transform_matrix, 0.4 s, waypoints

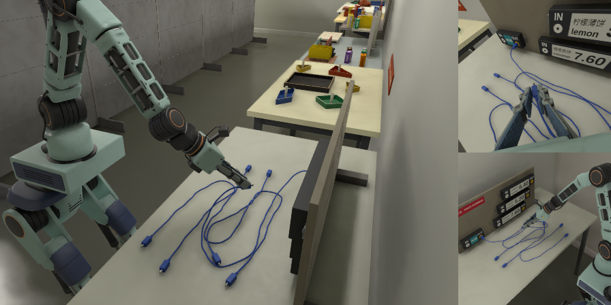R 578 65 130, 52 48 -71, 67 -74 -1, 14. Base. Camera 845 -712 666, -32 82 -48, 93 38 2
matrix: 0.530 0.671 0.518 0.578 0.473 -0.741 0.477 0.065 0.704 -0.008 -0.710 0.130; gripper: 0.014
base: 0.000 0.000 0.000

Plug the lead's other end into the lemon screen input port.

matrix: 0.691 0.303 0.656 0.639 0.219 -0.953 0.209 0.083 0.688 -0.001 -0.725 0.171; gripper: 0.008
